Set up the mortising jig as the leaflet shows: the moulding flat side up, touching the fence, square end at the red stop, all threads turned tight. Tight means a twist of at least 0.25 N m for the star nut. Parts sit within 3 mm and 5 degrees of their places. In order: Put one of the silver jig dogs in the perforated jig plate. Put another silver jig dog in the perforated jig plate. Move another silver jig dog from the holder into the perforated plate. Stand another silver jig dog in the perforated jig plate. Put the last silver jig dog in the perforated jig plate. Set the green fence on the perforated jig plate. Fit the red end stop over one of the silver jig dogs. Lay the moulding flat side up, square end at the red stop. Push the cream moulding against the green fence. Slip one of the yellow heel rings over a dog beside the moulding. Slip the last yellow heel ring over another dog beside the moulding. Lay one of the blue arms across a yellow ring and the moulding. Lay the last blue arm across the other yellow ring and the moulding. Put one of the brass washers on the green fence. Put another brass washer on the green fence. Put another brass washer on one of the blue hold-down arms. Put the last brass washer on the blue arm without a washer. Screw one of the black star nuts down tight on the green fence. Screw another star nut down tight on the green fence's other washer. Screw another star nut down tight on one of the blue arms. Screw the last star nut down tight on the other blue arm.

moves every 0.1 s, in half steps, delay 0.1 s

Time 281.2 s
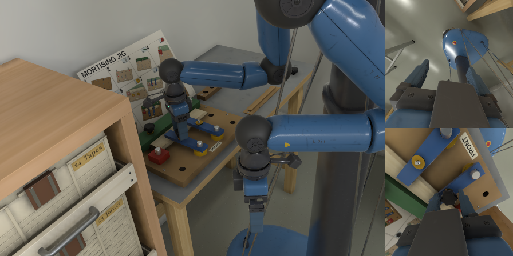C536 R471683495500600500538500407046e550636504 L519672396500600500506500600094e599609392

R500500500500408500500
R500500500500390500500
R500500500500386500500
R500498500500386500500
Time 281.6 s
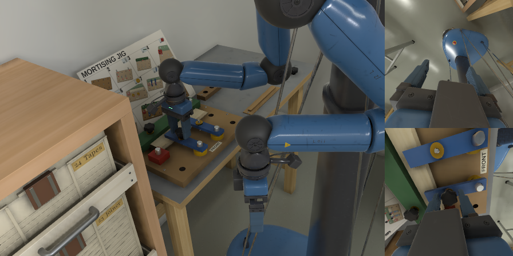C536 R471683495500600500582500442046e550636504 L519672396500600500506500600094e599609392

R500498500500384500500
R500500500500384500500
R500500500500386500500
R500500500500386500500
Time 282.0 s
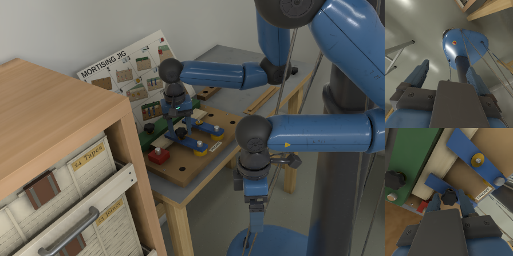C536 R471683495500600500597500526046e550636504 L519672396500600500506500600094e599609392

R500500500500384500500
R500500500500386500500
R500500500500386500500
R500498500500386500500
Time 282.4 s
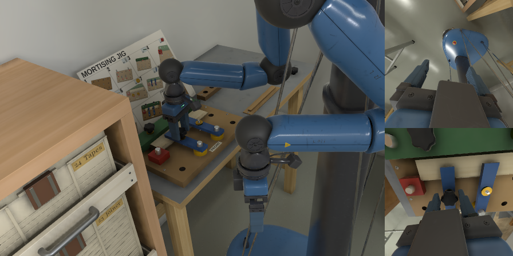C536 R471683495500600500543500590046e550636504 L519672396500600500506500600094e599609392

R500498500500384500500
R500500500500384500500
R500500500500386500500
R500500500500386500500
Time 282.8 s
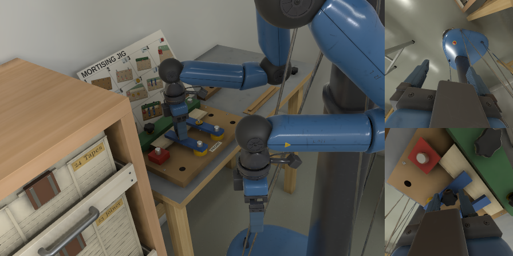C536 R471683495500600500459500591046e550636504 L519672396500600500506500600094e599609392

R500500500500386500500
R500500500500384500500
R500498500500384500500
R500498500500386500500
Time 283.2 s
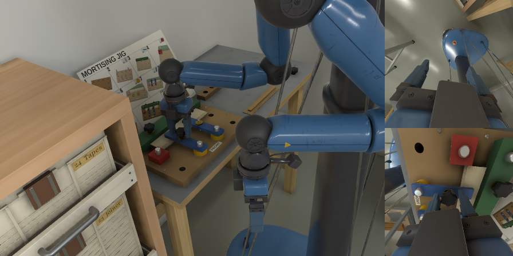C536 R471683495500600500404500527046e550636504 L519672396500600500506500600094e599609392

R500500500500386500500
R500500500500384500500
R500500500500384500500
R500500500500386500500
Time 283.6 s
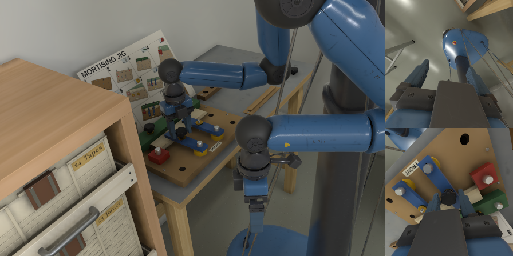C536 R471683495500600500417500444046e550636504 L519672396500600500506500600094e599609392

R500500500500392500481
R500500500500422500500
R500498500500456500500
R500498500498480501500
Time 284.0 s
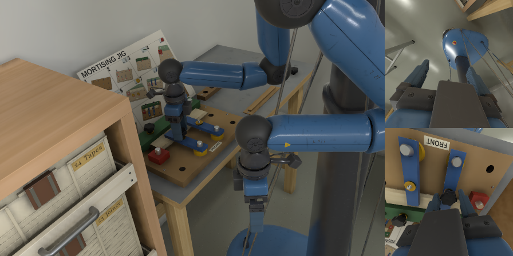C536 R471683495500600500478500402046e550636504 L519672396500600500506500600094e599609392

hold
R502500499500500500500
hold
hold
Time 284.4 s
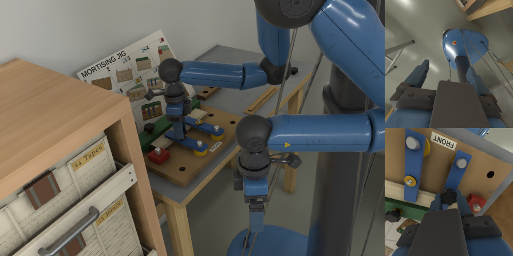C536 R471683495500600500487500401036e550636504 L519672396500600500506500600094e599609392

hold
R502500499500550500500
R502500499500600500500
R501500497500616500500
R501500497500618500500
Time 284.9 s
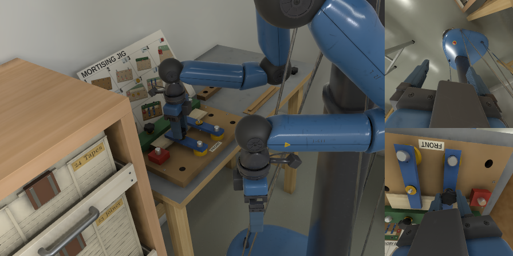C536 R471683495500600500452500412036e550636504 L519672396500600500506500600094e599609392

R501500497500618500500
R499500498500618500500
R499500498500620500500
R498500496500620500500
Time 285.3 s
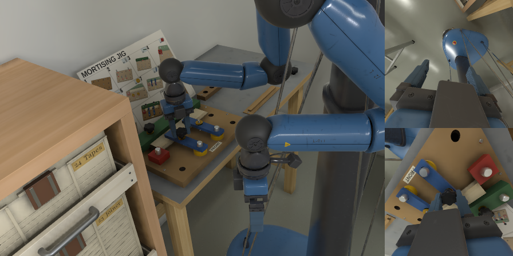C536 R472683495500600500402500480036e550636504 L519672396500600500506500600094e599609392

R498500496500618500500
R498500496500618500500
R497500497500618500500
R497500497500618500500
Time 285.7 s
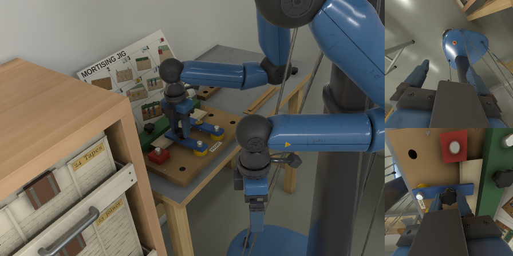C536 R472683495500600500423500564036e550636504 L519672396500600500506500600094e599609392

R497500497500620500500
R497500497501620502500
R495500498501618502500
R496500500501618502500
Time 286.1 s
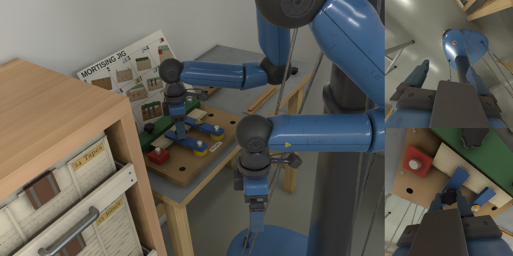C536 R472683495501600500501500600036e550636504 L519672396500600500506500600094e599609392

R496500500501620502500
R496500500500620500500
R496502500500618500500
R496502502500618500500
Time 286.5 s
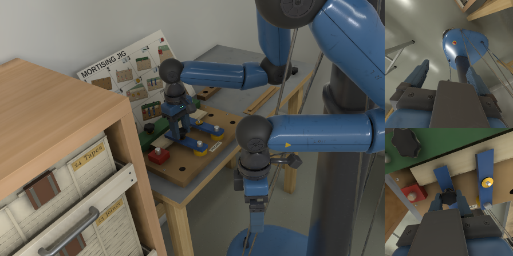C536 R472683494500600500578500563036e550636504 L519672396500600500506500600094e599609392

R496502502502620499500
R498502501502620499500
R498502501500618500500
R498502501500618500500
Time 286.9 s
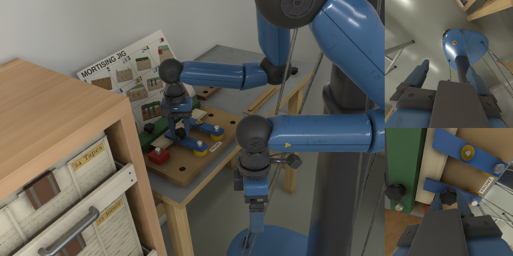C536 R472683494500600500598500479036e550636504 L519672396500600500506500600094e599609392

R498502501500620500500
R500502500500610500510
R500500500500568500500
R500500500500526500500
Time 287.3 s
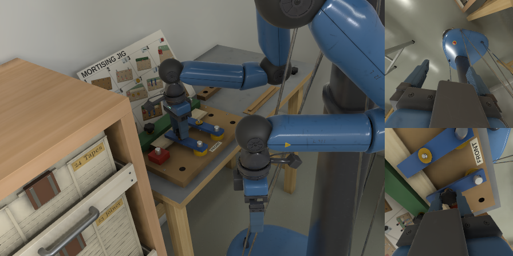C536 R471683495500600500548500412036e550636504 L519672396500600500506500600094e599609392

hold
R500500500500492500500
R500500500500452500500
R500500500500410500500
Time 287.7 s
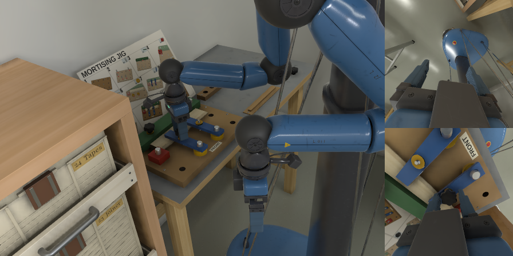C536 R471683495500600500540500408046e550636504 L519672396500600500506500600094e599609392

R500500500500390500500
R500500500500384500500
R500500500500384500500
R500500500500386500500
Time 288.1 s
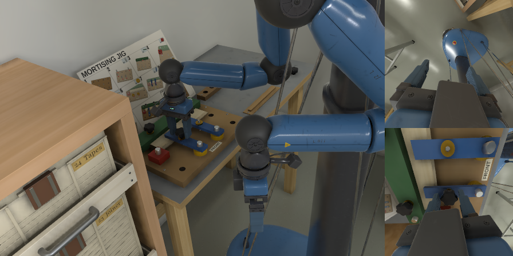C536 R471683495500600500592500462046e550636504 L519672396500600500506500600094e599609392

R500500500500386500500
R500498500500384500500
R500498500500384500500
R500500500500384500500
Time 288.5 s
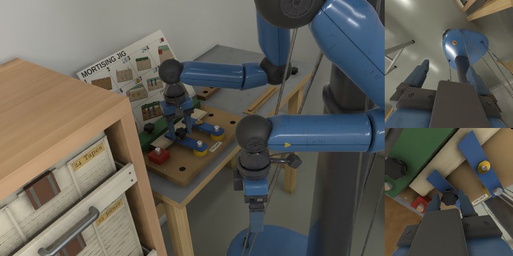C536 R471683495500600500589500546046e550636504 L519672396500600500506500600094e599609392

R500500500500386500500
R500500500500386500500
R500500500500386500500
R500500500500386500500
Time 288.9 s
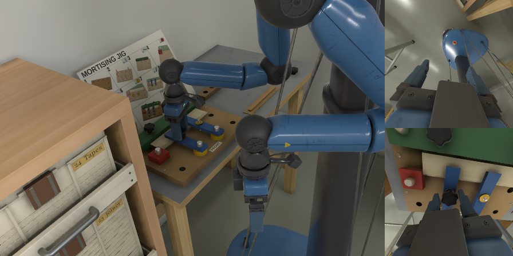C536 R471683495500600500522500597046e550636504 L519672396500600500506500600094e599609392

R500500500500386500500
R500500500500384500500
R500500500500384500500
R500498500500386500500
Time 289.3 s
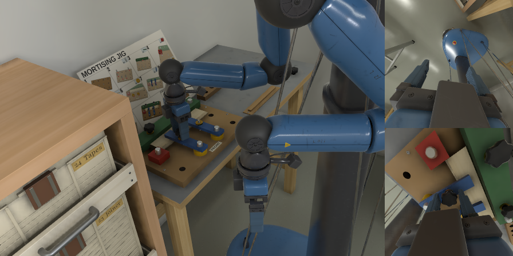C536 R471684494500600500440500580046e550636504 L519672396500600500506500600094e599609392

R500498500500386500500
R500500500500384500500
R500500500500384500500
R500500500500386500500
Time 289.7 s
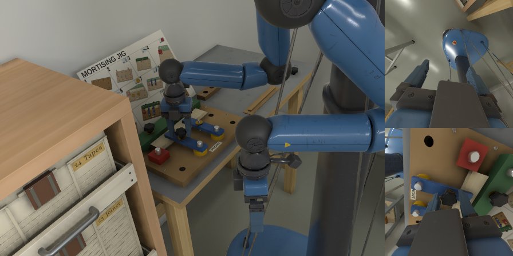C536 R471683494500600500400500506046e550636504 L519672396500600500506500600094e599609392

R500500500500386500500
R500500500500386500500
R500500500500384500500
R500500500500390500481
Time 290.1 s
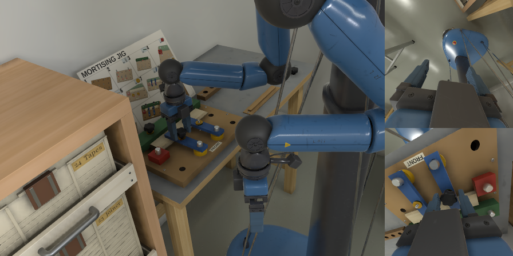C536 R471684495500600500431500428046e550636504 L519672396500600500506500600094e599609392

R500498500500422500500
R500498500500458500500
R500500500500482500500
hold
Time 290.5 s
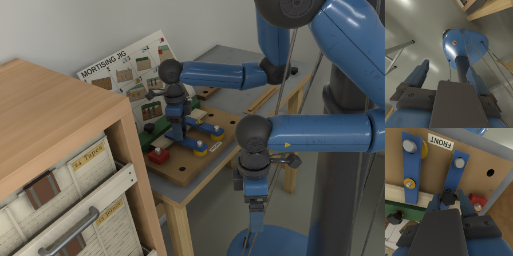C536 R471683494500600500484500401041e550636504 L519672396500600500506500600094e599609392

hold
R500500500498500501500
hold
hold
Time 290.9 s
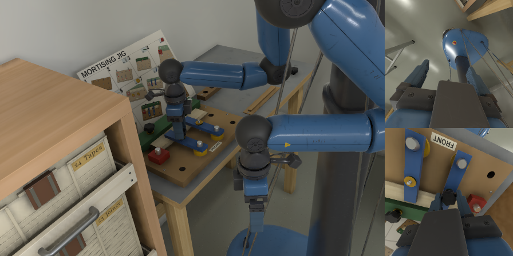C536 R471683495500600500486500401036e550636504 L519672396500600500506500600094e599609392

hold
R499500498500550500500
R499500498500598500500
R499500498500616500500
R499500498500618500500
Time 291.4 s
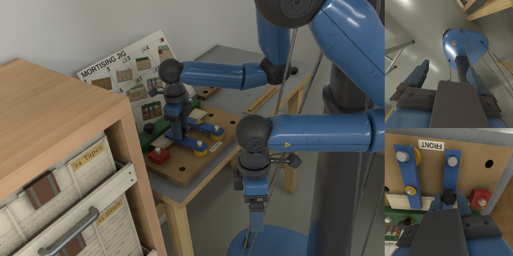C536 R471683495500600500453500412036e550636504 L519672396500600500506500600094e599609392

R499500498500618500500
R499500498500618500500
R499500498500618500500
R499500498500618500500
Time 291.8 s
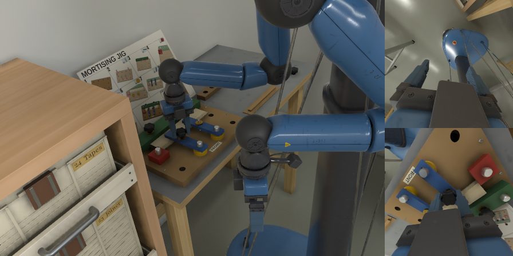C536 R472683495500600500402500482036e550636504 L519672396500600500506500600094e599609392

R499500498500618500500
R499500498500618500500
R497500499500618500500
R497500499500618500500
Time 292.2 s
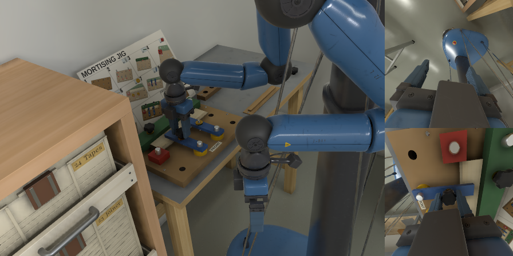C536 R472684495500600500423500564036e550636504 L519672396500600500506500600094e599609392

R497500499500618500500
R497500499500618500500
R497500499500618500500
R497500499500618500500
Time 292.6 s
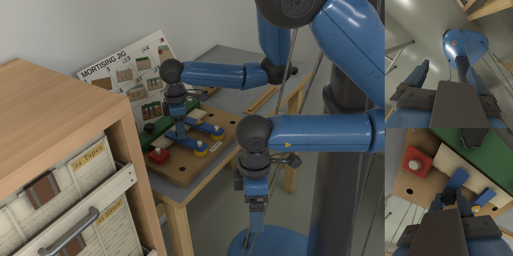C536 R472684495500600500501500600036e550636504 L519672396500600500506500600094e599609392

R497500499500618500500
R497500499500618500500
R497500499500618500500
R498500501500618500500
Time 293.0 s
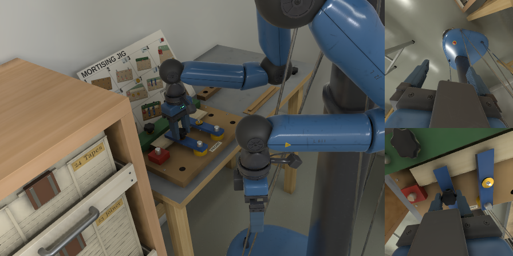C536 R472684495500600500578500562036e550636504 L519672396500600500506500600094e599609392

R498500501500616500500
R498500501500618500500
R498500501500618500500
R498500501500618500500
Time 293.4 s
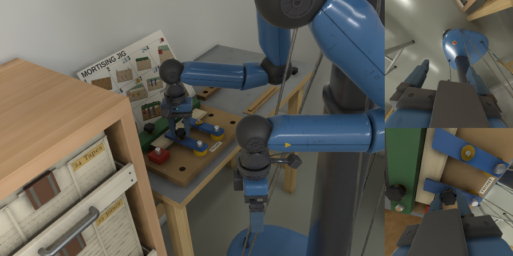C536 R472684495500600500598500478036e550636504 L519672396500600500506500600094e599609392

R498500501500618500500
R500500500500608500510
R500500500500568500500
hold
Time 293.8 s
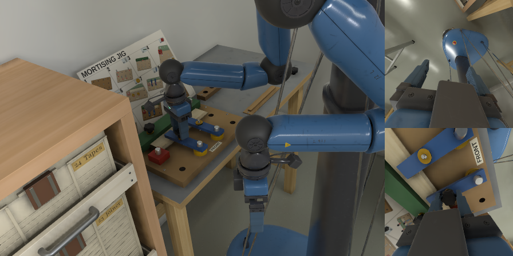C536 R471684495500600500547500412036e550636504 L519672396500600500506500600094e599609392

hold
R500500500500492500500
R500500500500452500500
R500500500500408500500
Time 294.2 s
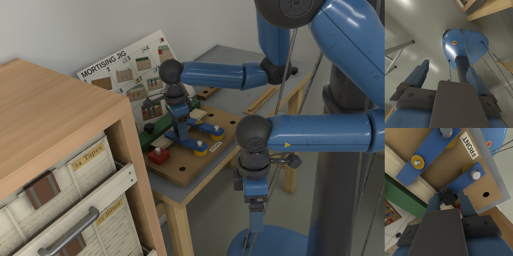C536 R471684495500600500539500408046e550636504 L519672396500600500506500600094e599609392

R500500500499388498500
R500500500499384498500
R500500500500384500500
R500500500500384500500
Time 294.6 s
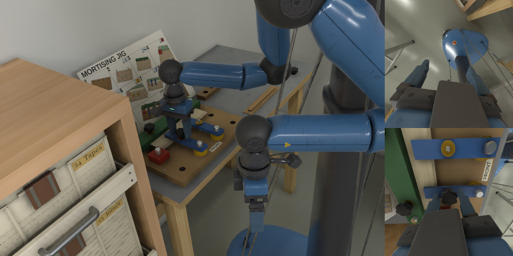C536 R471684495500600500592500462046e550636504 L519672396500600500506500600094e599609392

R500498500500384500500
R500498500500384500500
R500500500500384500500
R500500500500384500500
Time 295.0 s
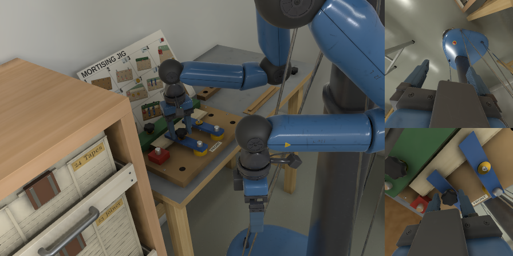C536 R471684495500600500588500547046e550636504 L519672396500600500506500600094e599609392

R500500500500384500500
R500500500500384500500
R500500500500384500500
R500500500500384500500
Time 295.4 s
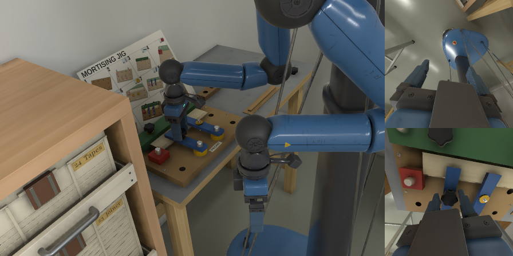C536 R471684495500600500520500598046e550636504 L519672396500600500506500600094e599609392

R500500500500384500500
R500500500500384500500
R500500500500384500500
R500500500500390500481
